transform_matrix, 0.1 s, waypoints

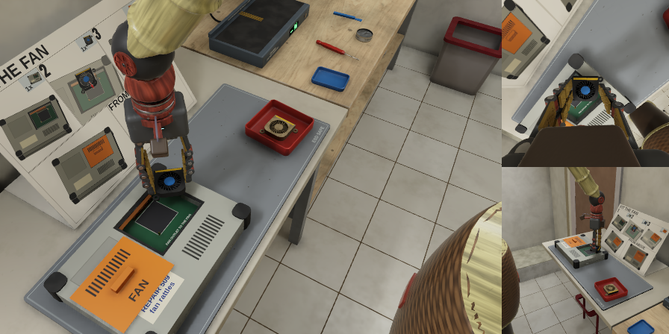R 657 58 93, 0 0 -100, -68 -74 0, 56. Camera 287 381 707, 32 -54 -78, -84 -54 3
matrix: 0.737 -0.676 0.003 0.657 -0.676 -0.737 0.002 0.058 0.002 -0.004 -1.000 0.093; gripper: 0.056

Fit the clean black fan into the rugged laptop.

matrix: 0.985 -0.175 0.003 0.654 -0.175 -0.985 0.004 0.092 0.002 -0.005 -1.000 0.090; gripper: 0.050
